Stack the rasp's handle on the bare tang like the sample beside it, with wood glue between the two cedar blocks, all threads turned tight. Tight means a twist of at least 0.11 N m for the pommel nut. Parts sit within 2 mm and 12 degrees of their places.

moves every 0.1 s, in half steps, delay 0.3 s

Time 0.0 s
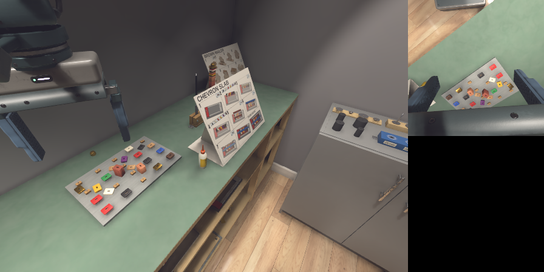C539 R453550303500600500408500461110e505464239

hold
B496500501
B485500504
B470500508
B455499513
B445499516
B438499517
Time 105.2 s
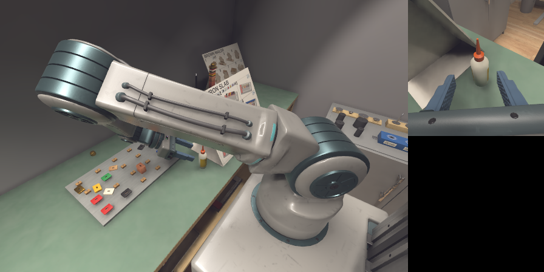C539 R490625377586551510511501401060e457530314

hold
hold
R516508504
R534516505500500500486
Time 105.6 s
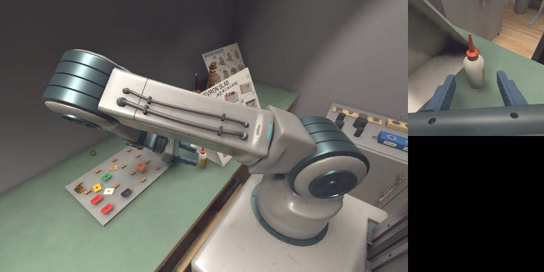C539 R492628376586550507508500400060e456532316

R546522506
R544522506
R532518502
R520512501
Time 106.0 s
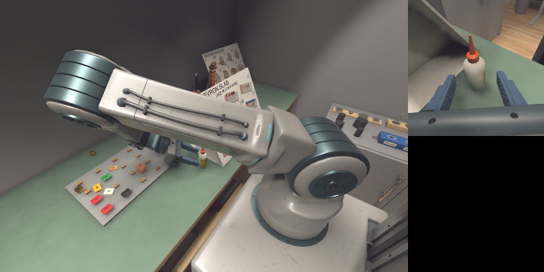C539 R496630376586550507508500400047e456533317

hold
hold
R500500500
R500500500500498500482
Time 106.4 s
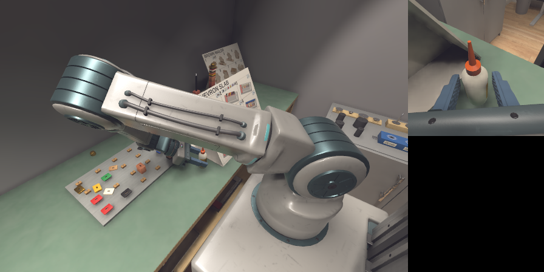C539 R503633377586550507508500400046e456535319

hold
R500500500500500500500
R500500500500500500495
hold
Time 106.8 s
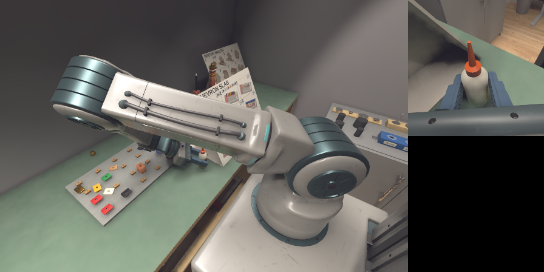C539 R503634377586550508509500400031e456535318

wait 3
R500482500
R500460500
R502428500e514446484
R502406500502502502500e522426475
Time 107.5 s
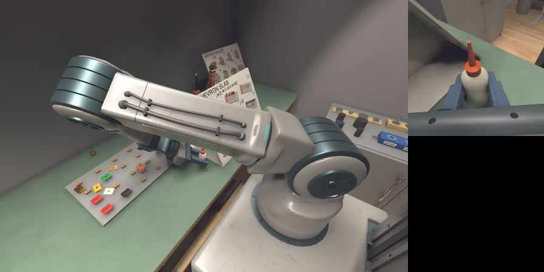C539 R503634377586550508509500400031e456535318

R500394498508508513500e538400475
R500394498513512524500e552384477
R502396500518516531500e564382475
R500400500520516531500e571388472
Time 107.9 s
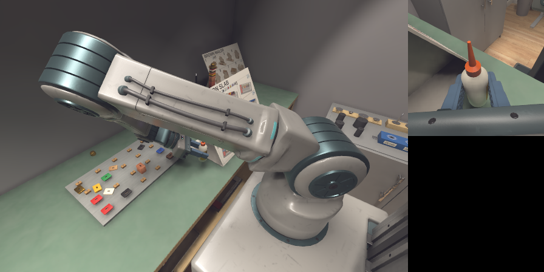C539 R503621377586551507509500400031e459525315

R500404500520516529500e575400468
R500406500522514527500
R501410504524514528500
R499414508525514526500
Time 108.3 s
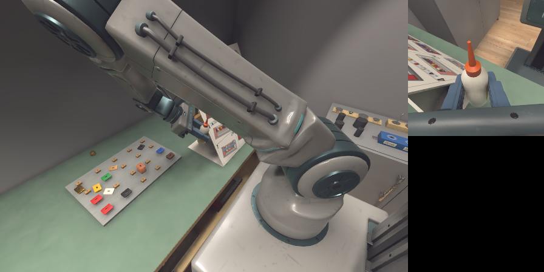C539 R503600377575566506497512401031e471501310

R499420520527516524500
R495426534527516522500e556460478
R495434548529514520500e539474483
R494442558531514521500e523486491
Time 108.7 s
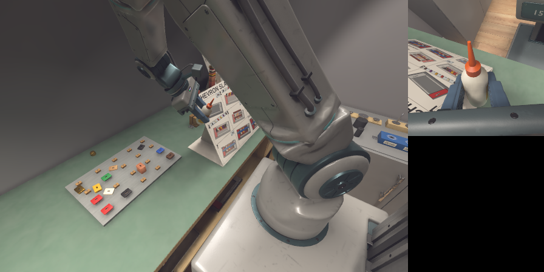C539 R503581378561578511484527405031e488483303

R493454566532514519500
R490462571534514517500
R490470573534514515500
R489476575535514513500
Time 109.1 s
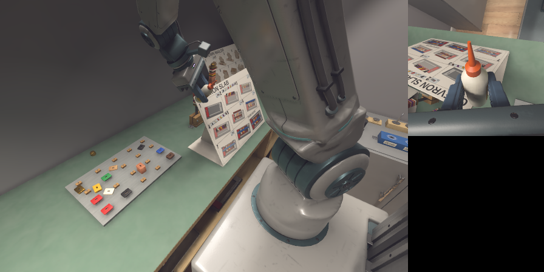C539 R502567387550584522469541415031e497477300

R493482576535514511500
R491486578537514509500
R491488578537514509500
R489490577537514507500
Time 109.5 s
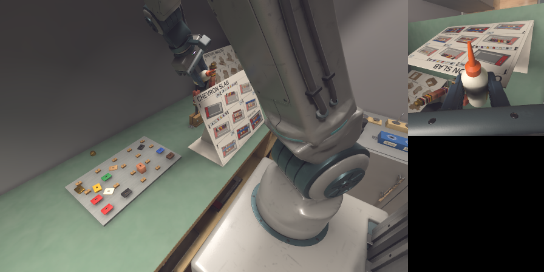C539 R499560403543581539454557432031e492480302

R491494578538514505500
R489498577538514501500
R489498577538514499500
R489500577536514499500
